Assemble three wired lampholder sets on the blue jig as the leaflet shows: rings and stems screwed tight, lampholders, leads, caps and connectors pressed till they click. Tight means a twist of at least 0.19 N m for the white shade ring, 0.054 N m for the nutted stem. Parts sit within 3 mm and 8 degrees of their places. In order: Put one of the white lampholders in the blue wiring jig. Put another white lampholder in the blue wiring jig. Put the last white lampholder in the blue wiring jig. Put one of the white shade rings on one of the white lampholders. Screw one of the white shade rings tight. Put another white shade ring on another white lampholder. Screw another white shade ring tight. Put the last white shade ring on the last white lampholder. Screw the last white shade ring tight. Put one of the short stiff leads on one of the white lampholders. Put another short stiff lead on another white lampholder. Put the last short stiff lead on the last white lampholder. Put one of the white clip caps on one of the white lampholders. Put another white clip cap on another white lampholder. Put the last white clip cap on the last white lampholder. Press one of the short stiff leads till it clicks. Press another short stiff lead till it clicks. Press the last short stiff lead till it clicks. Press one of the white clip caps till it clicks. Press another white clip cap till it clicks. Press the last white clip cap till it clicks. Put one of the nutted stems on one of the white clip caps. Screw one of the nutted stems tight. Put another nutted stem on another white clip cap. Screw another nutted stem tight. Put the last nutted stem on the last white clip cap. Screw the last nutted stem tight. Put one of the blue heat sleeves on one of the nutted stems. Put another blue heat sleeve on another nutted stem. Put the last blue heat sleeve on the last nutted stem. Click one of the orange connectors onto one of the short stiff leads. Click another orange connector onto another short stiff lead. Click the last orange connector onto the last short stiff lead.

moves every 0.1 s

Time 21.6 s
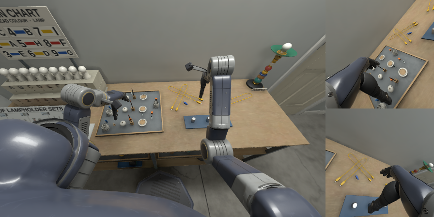C554 R553607362500600500529500596096t515488623i521606624m504606625r487607622l472604602e551609281 L449616334500600500471500404096t515512623i521394624m504394625r487393622l472396602e418621262 E517554

R501499499 L501499499
L498496500502498501500
L494491502506495502500
L490486504509491503500
L488482505511489505500
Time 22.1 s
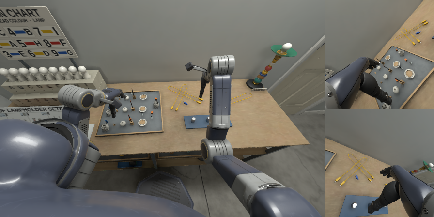C554 R553607362500600500529500596096t515488623i521606624m504606625r487607622l472604602e551609281 L445612337496599509480508402096t515512623i521394624m504394625r487393622l472396602e418621262 E517554

L487480505513488505500
L486480506513488505500
L486481506513487505500
L487481506513487505500
L487481506513488505500
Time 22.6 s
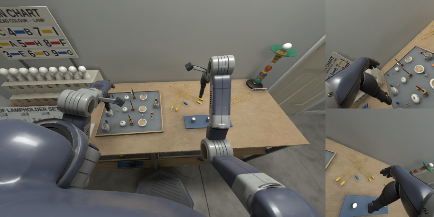C554 R553607362500600500529500596096t515488623i521606624m504606625r487607622l472604602e551609281 L437601341482594530502531405096t515512623i521394624m504394625r487393622l472396602e421623261 E517554

L487481507513488506500e501500501
L487481507513487506500
L487481507513488505500
L487481507513488505500
L487481507513487505500
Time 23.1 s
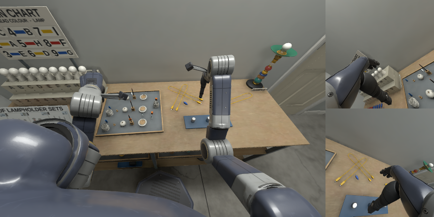C554 R553607362500600500529500596096t515488623i521606624m504606625r487607622l472604602e551609281 L429591346464582545519554418096t515512623i521394624m504394625r487393622l472396602e422623262 E517554

L487481507513487505500
L487481507513488506500
R500500498 L487482507512488506500
L487483507512488505500
L489485506510490504500e497497508
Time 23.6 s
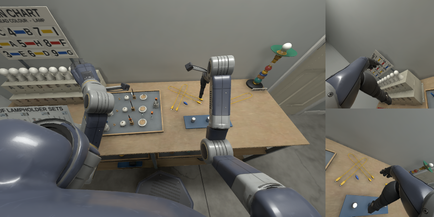C554 R553607362500600500529500596096t515488623i521606624m504606625r487607622l472604602e551609281 L421581351446566552529572438096t515512623i521394624m504394625r487393622l472396602e424624266 E517554

L492489504508493503500e496497506
L496493501505496502500
L499497499
hold
R501499499
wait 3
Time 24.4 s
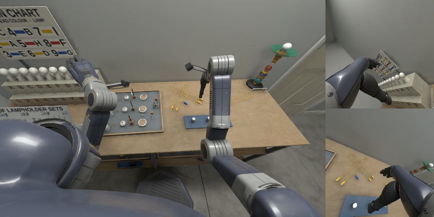C554 R553607362500600500529500596096t515488623i521606624m504606625r487607622l472604602e551609281 L419578352442562553531576443096t515512623i521394624m504394625r487393622l472396602e423623267 E517554

R501499497 L501498497
hold
R501499498 L501499498
hold
hold
B500501502
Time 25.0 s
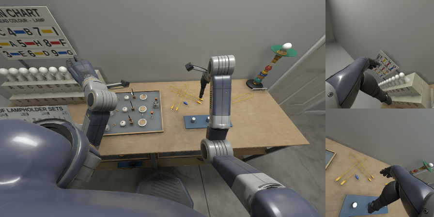C554 R553606361500600500529500596096t515488623i521606624m504606625r487607622l472604602e551609281 L419578352442562553531576443096t515512623i521394624m504394625r487393622l472396602e423623267 E517554

B498506511
B494514526
B490522543
B486529556
B484533564
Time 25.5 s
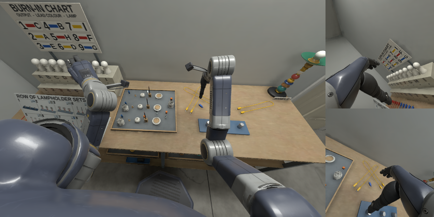C554 R553607361500600500529500596096t515488623i521606624m504606625r487607622l472604602e554609279 L418578351442562552530576443096t515512623i521394624m504394625r487393622l472396602e425623269 E517554

B484534566
B485532562
B487527553
B491520539
B495511523
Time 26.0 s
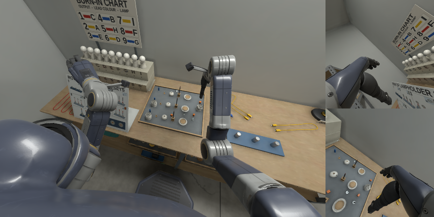C554 R554606362501600500529500596096t515488623i521606624m504606625r487607622l472604602e554609281 L420578352442562553531576443096t515512623i521394624m504394625r487393622l472396602e426623268 E517554

hold
hold
hold
hold
hold
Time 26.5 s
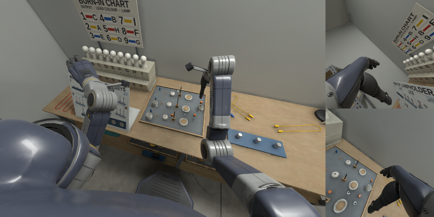C554 R553607361500600500529500596096t515488623i521606624m504606625r487607622l472604602e551609281 L419578352442562553530576443096t515512623i521394624m504394625r487393622l472396602e423623267 E517554

hold
hold
hold
E499500
E484499
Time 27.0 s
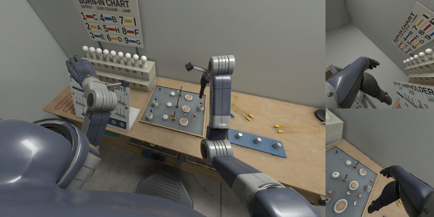C554 R553606362500600500528500596096t515488623i521606624m504606625r487607622l472604602e551609281 L418578352442562552531576443096t515512623i521394624m504394625r487393622l472396602e423623267 E517554

E455498
E422496
E395495
E385494
E393494
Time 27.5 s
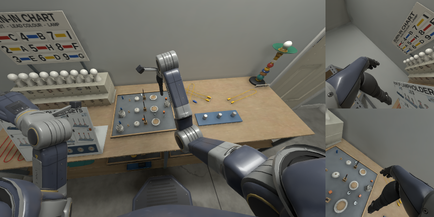C553 R489607370500600500482500598096t515488623i521606624m504606625r487607622l472604602e524609297 L374579301425562521553576463096t515512623i521394624m504394625r487393622l472396602e415624228 E491553

E419496
E453498
hold
hold
hold
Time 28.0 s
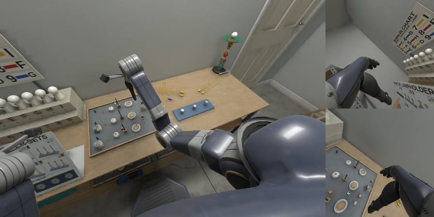C552 R459607364500600500461500592096t515488623i521606624m504606625r487607622l472604602e509610300 L361579271422562504560576476096t515512623i521394624m504394625r487393622l472396602e418624208 E478552

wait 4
Ri501500500r500495501
Rm501500500r500472499l501485506
Ri502500500m502500500r501440477l505454502
Rr502441452l507437478
Rr505466447l506453454
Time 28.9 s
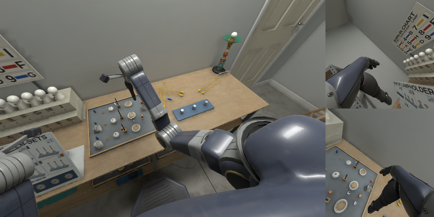C552 R459607364500600500461500592096t515488623i523605624m506606625r488548600l474558604e509610300 L361579271422562504560576476096t515512623i521394624m504394625r487393622l472396602e418624208 E478552

Rr503492468l504481457
Rr500500492l500500479
Rr500500498l501500496
R502504501500499500500t500506501i501490501m500493500r499500498l501500497
R504516507500495500500t500512501i501485501m500488500
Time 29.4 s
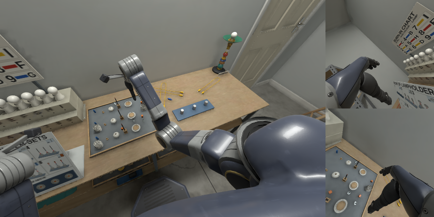C552 R459608364500600500461500592096t515489623i523603625m506605625r490540568l479538562e509610300 L361579271422562504560576476096t515512623i521394624m504394625r487393622l472396602e418624208 E478552

R506529514500491500500t500512501i500486500m500488500
R507539518500489501500t500513500i500489500m500488500
R508545521500488501500t500512500i500495500m500488500
R509546522500487501500t500506500i500494500m500494500
R508545521501487501500t500505500m500495500
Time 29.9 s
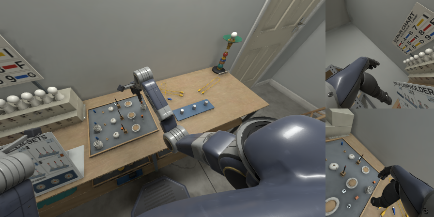C552 R462629374500600499442501582063t515508624i524586625m506586625r490540566l479539559e517615299 L361579271422562504560576476096t515512623i521394624m504394625r487393622l472396602e418624208 E478552

R508544520501488501500t500505500r500501499
R507539518500489500500t500501500r500501500
R506531514500491500500t500505500i500497500m500497500r500500499
R504520509501494501500t500499500i500500501m501499500r500500501
R503509504i500501500r501500500
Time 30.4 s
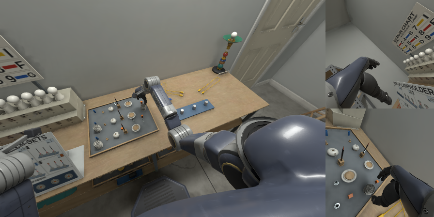C552 R465648383500600499428501570054t515512624i524582625m506582625r490540566l479539559e521616301 L361579271422562504560576476096t515512623i521394624m504394625r487393622l472396602e418624208 E478552

Rt500498500i500501500r500500501
Rr500500499
Rr499500500
hold
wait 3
R500499499
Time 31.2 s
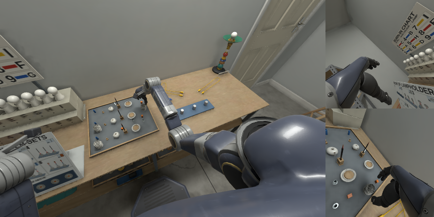C552 R465648383500600500428500570057t515511624i524583625m507583625r490540566l479539559e522616301 L361579271422562504560576476096t515512623i521394624m504394625r487393622l472396602e418624208 E478552

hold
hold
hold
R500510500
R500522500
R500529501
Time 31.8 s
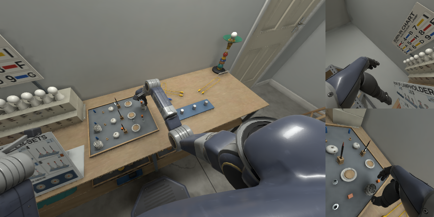C552 R464653383500600500428500570057t515511624i524583625m507583625r490540566l479539559e522617301 L361579271422562504560576476096t515512623i521394624m504394625r487393622l472396602e418624208 E478552

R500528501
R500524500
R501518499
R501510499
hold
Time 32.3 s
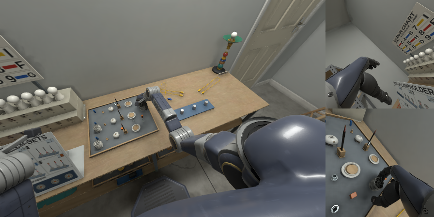C552 R464665384500600500428500570057t515511624i524583625m507583625r490540566l479539559e523617300 L361579271422562504560576476096t515512623i521394624m504394625r487393622l472396602e418624208 E478552

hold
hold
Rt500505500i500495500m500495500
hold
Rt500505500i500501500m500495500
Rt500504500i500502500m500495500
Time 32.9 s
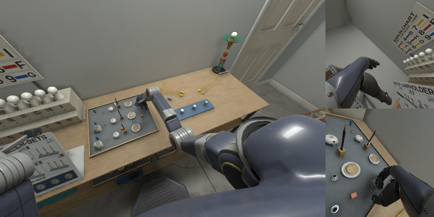C552 R464665384500600500428500570049t515515624i524580625m507578625r490540566l479539559e523617300 L361579271422562504560576476096t515512623i521394624m504394625r487393622l472396602e418624208 E478552

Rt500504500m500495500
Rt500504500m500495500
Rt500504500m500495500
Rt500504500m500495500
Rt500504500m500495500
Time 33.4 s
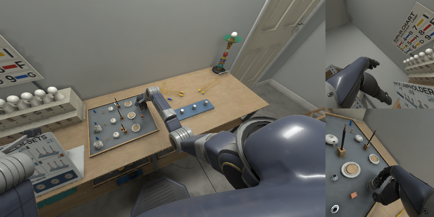C552 R464665384500600500428500570041t515521624i524582625m507570625r490540566l479539559e523617300 L361579271422562504560576476096t515512623i521394624m504394625r487393622l472396602e418624208 E478552

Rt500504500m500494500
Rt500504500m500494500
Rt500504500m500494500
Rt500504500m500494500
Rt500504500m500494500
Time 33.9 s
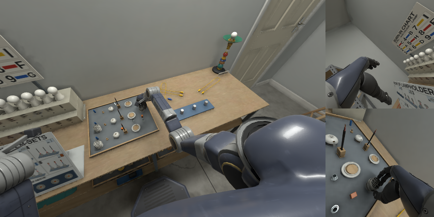C552 R464665384500600500428500570030t516526624i524582625m507562626r490540566l479539559e523617300 L361579271422562504560576476096t515512623i521394624m504394625r487393622l472396602e418624208 E478552

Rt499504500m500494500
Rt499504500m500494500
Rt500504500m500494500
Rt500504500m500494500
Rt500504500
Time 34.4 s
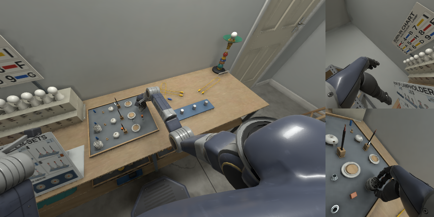C552 R464665384500600500428500570020t515532625i524582625m507552626r490540566l479539559e523617300 L361579271422562504560576476096t515512623i521394624m504394625r487393622l472396602e418624208 E478552

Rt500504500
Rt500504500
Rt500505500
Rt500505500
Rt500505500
